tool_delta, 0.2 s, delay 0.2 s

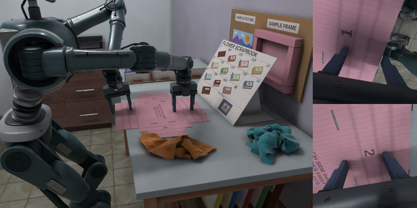R 110 489 1041, 0 100 1, 98 0 18, 70. L -168 492 1047, 14 99 1, -98 14 -17, 70. Base. Camera 503, -1 41 91, 100 2 0

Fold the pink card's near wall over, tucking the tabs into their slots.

R499499514500500500500 L500486478497499500500 B500500500
